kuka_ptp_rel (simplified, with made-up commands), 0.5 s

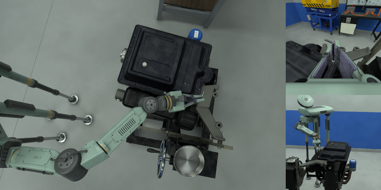R joints -45 112 -116 63 -130 34 82, 510 831 1028, 40 86 -32, 91 -42 0, 4. Torso joints 617. Camera 476 552 1885, -14 9 -99, 56 83 0

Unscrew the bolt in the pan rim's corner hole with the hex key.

PTP_REL {A1 -15.84, A2 -4.90, A3 -2.21, A4 -17.51, A5 0.61, A6 23.95, A7 4.27}
GRIP(0.0)
